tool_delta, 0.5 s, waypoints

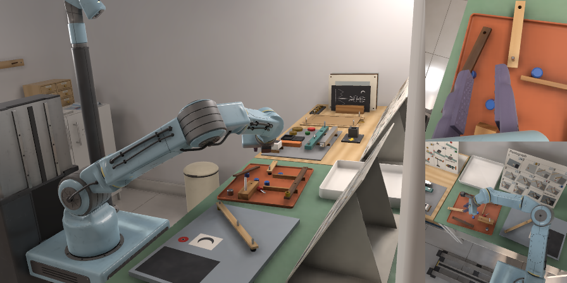R 150 441 1362, 3 65 76, 100 1 -5, 25. Base. Camera 559, -2 28 96, 100 7 0

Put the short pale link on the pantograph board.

R528554626476499521500 B500500500
